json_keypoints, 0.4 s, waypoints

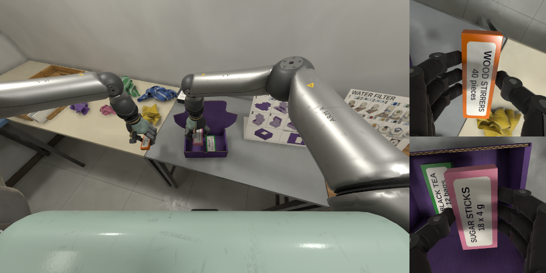R 538 42 953, 0 -1 -100, -2 100 -1, 47, tips 0 -35 145, 23 29 146, 0 30 147, -23 30 147. L 495 292 979, 0 -1 -100, -1 100 -1, 36, tips 0 28 145, 23 -25 146, 0 -25 147, -23 -24 147. Base. Head 0 56. Camera 127 3 1553, 56 0 -83, 0 -100 0
{"right": {"points": [538.3, 42.4, 1072.8, 539.2, 8.0, 952.9, 537.5, 75.5, 952.6], "thumb": [0.0, -35.2, 144.6], "index": [23.0, 29.4, 145.7], "middle": [0.0, 30.0, 146.6], "ring": [-23.0, 30.2, 146.5]}, "left": {"points": [495.3, 294.1, 1098.7, 495.0, 320.2, 978.3, 495.8, 264.7, 979.1], "thumb": [0.0, 28.5, 144.9], "index": [23.0, -25.1, 146.4], "middle": [0.0, -24.7, 146.5], "ring": [-23.0, -24.1, 146.7]}, "base": [0.0, 0.0, 0.000], "head": [0.003, 0.976]}

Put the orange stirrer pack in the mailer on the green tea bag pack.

{"right": {"points": [538.4, 42.5, 1032.1, 539.1, 15.4, 912.2, 537.8, 68.2, 912.0], "thumb": [0.0, -25.9, 143.0], "index": [23.0, 23.9, 144.4], "middle": [0.0, 25.4, 145.8], "ring": [-23.0, 25.7, 145.8]}, "left": {"points": [495.3, 294.0, 1098.8, 495.1, 312.8, 978.5, 495.6, 271.8, 979.1], "thumb": [0.0, 19.6, 142.8], "index": [23.0, -20.2, 145.5], "middle": [0.0, -21.0, 145.2], "ring": [-23.0, -19.1, 145.3]}, "base": [-0.1, 0.0, 0.000]}
